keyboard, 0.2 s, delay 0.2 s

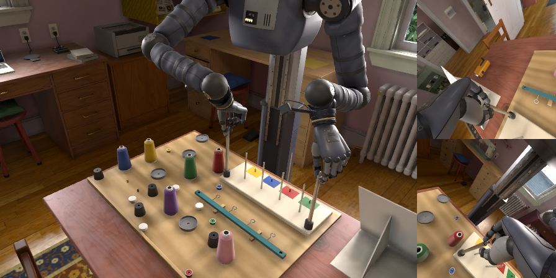R 62 525 915, 0 100 0, 56 0 83, 5, tips 15 33 125, 15 61 126, 7 43 74, -10 40 66, -22 40 59. L 293 525 666, -1 100 -1, -21 0 98, 4, tips 15 -33 125, 16 -60 126, 6 -43 73, -10 -41 65, -22 -39 59. Base. Camera 746, 0 52 85, 100 1 0

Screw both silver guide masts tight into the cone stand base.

R> f1 e5 x5 thumb 0 2 0 index 0 1 0 L> e5 x4 thumb 0 -3 -1 index 0 2 0
